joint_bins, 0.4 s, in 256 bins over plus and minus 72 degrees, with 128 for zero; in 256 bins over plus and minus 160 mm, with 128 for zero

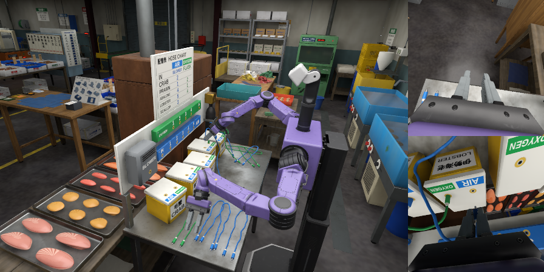R joints 115 37 66 105 47 73 -123, 611 -123 223, 63 0 -77, 1 100 1, 11. L joints 147 96 29 115 -88 -128 -26, 405 570 159, 0 64 -77, 100 0 0, 28. Torso joints 794. Base. Camera 104 1255 929, 32 -84 -43, -93 -37 3

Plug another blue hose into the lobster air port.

128 128 128 128 128 128 128 0 128 128 128 128 128 128 128 77 128 128 128 128
